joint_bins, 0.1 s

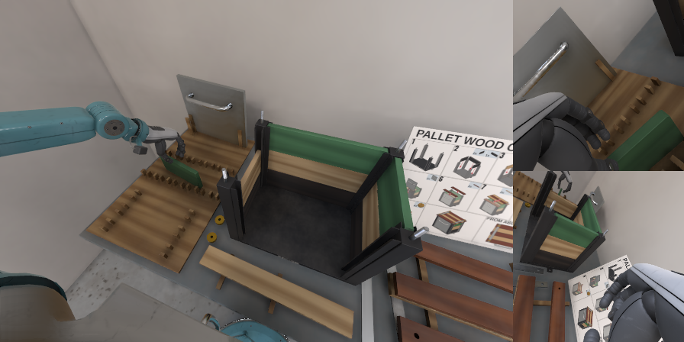R joints 87 95 -53 90 120 -89 -48, 399 -499 339, 0 0 -100, 64 76 0, 19, tips 17 23 106, 17 71 107, 6 44 74. L joints 102 84 -110 102 79 -35 12, 505 443 113, 0 0 -100, -98 21 0, 24, tips 15 -27 125, 24 -67 126, 6 -67 125. Torso joints 236. Base. Head 20 49. Camera 171 27 559, 62 23 -75, 35 -94 0

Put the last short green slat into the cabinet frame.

128 128 128 128 128 128 128 53 128 128 128 128 128 128 128 128 128 127 128 128 127 128 129 128 65 128 128 128 128 128 128 128 128 128 128 128 128 128 128 128
